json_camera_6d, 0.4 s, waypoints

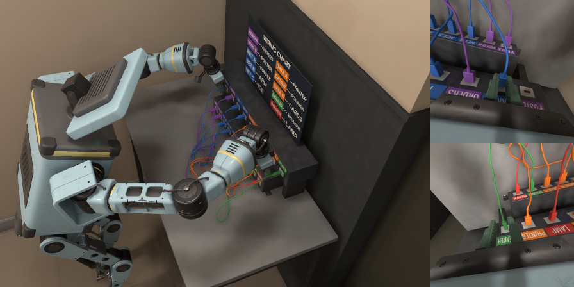R 187 97 1533, 26 58 77, -36 -69 63, 25. L 26 -255 1906, 28 55 78, -38 -69 62, 15. Base. Camera 1388, 1 -68 -74
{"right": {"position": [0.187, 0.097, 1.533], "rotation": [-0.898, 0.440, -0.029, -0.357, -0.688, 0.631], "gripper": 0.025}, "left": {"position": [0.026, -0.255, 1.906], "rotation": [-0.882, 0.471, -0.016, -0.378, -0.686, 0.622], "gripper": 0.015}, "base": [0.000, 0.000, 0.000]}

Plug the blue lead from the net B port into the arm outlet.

{"right": {"position": [0.187, 0.098, 1.533], "rotation": [-0.896, 0.443, -0.025, -0.358, -0.689, 0.630], "gripper": 0.025}, "left": {"position": [0.038, -0.259, 1.910], "rotation": [-0.884, 0.468, -0.002, -0.365, -0.687, 0.628], "gripper": 0.000}, "base": [0.000, 0.000, 0.000]}
